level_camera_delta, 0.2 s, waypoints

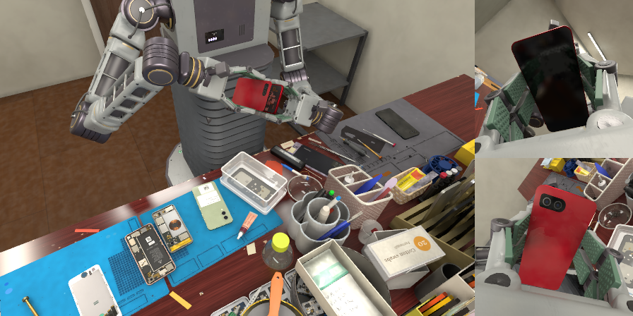R 36 448 623, 82 51 26, -27 75 -60, 71. L 86 478 640, -82 -51 -27, 27 -75 60, 71. Camera 1505, 1 74 67, 100 -1 0

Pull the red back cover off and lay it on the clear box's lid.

R495495498500500500495 L508501502500500500490
